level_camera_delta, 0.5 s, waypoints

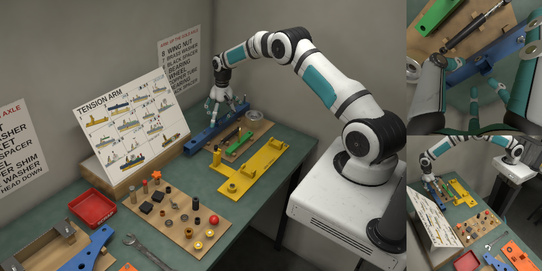R 94 858 1270, 0 100 0, -79 0 61, 61, tips 0 -40 146, 112 -37 129, 22 30 146, -22 30 146, -112 -37 129. Base. Camera 953, 1 61 79, 100 -2 0

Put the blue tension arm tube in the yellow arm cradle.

R499501502500502501504t500501500i500500501m502503500r498503500l500500501
